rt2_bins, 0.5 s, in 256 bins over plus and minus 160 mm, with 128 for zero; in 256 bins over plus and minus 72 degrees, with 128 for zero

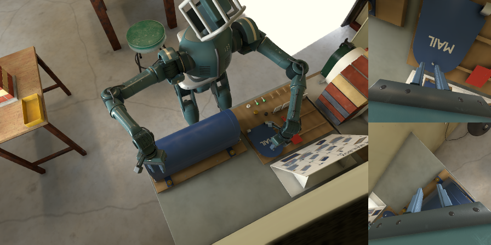R 473 -472 1064, 28 0 -96, -53 -83 -15, 36. L 553 139 829, -2 -14 -99, -10 99 -13, 24. Base. Camera 825 -420 2023, -47 13 -87, 42 90 -9

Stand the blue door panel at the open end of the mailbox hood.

0 127 127 129 128 128 128 172 129 131 127 134 140 231 199 128 128 128
